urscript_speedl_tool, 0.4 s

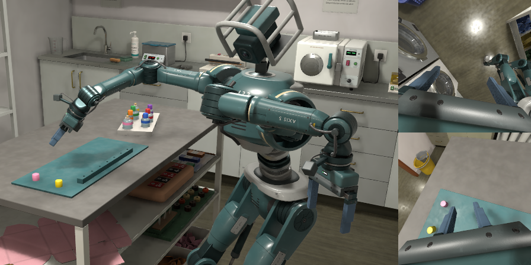R -502 582 1588, -61 79 -9, -14 1 99, 40. L 312 503 943, 0 100 0, -39 0 92, 110. Base. Camera 706, 1 32 95, 100 -4 0

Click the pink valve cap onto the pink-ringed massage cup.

speedl(in_tool([0.043, -0.157, 0.104, 0.22, 0.01, -0.32]), a=5) # right
rq_move(163) # right
speedl(in_tool([0.000, 0.000, 0.000, 0.00, 0.00, 0.00]), a=5) # left
rq_move(0) # left
set_base([0.000, 0.000, 0.000])
